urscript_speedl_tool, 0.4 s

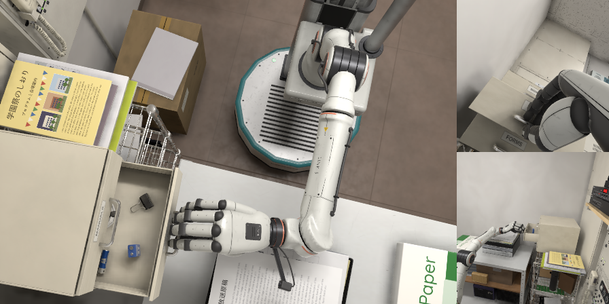R -111 964 3, -92 39 1, -39 -92 6, 5, tips 21 51 176, 30 78 178, 6 77 177, -18 77 172, -39 77 155. Camera 1087, 0 98 20, 100 0 0

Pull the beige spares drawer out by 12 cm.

speedl(in_tool([0.003, 0.000, -0.060, 0.00, 0.00, 0.00]), a=5)
rq_move(197)
set_thumb([-0.001, -0.047, 0.000])
set_index([-0.002, 0.044, 0.000])
set_middle([0.000, 0.043, 0.002])
set_ring([0.000, 0.041, 0.001])
set_little([0.003, 0.036, 0.000])
